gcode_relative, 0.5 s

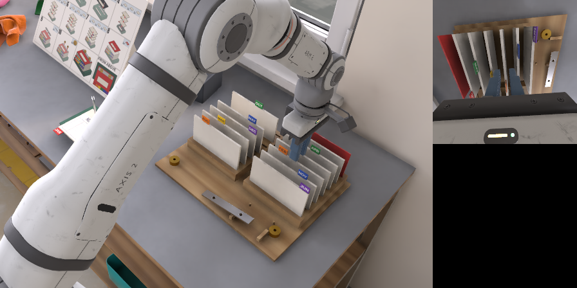R 659 -112 143, 1 0 -100, -99 17 -1, 16. Camera -30 -309 826, 62 36 -70, 56 -83 6

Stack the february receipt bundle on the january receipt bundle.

G91 G1 X0.3 Y-0.7 Z-30.6 A0.3 B0.3 C0.0 S15.9
